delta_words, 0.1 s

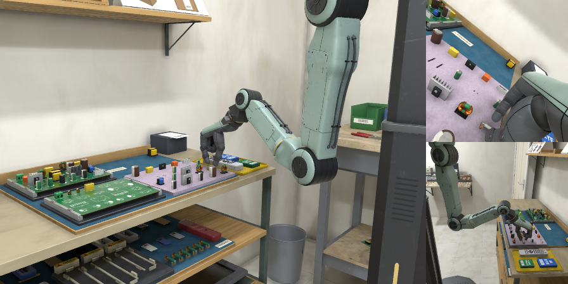R 0 363 1391, -5 100 5, -75 -7 66, 5, tips 20 38 149, 21 73 151, 8 53 90, -13 49 80. Base. Camera 418, 0 21 98, 100 -1 0

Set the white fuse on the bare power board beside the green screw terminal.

R left 1 down 12 away 1 tipaway 0 close 3t500503500i501497500m500500500r500500500 B500500500
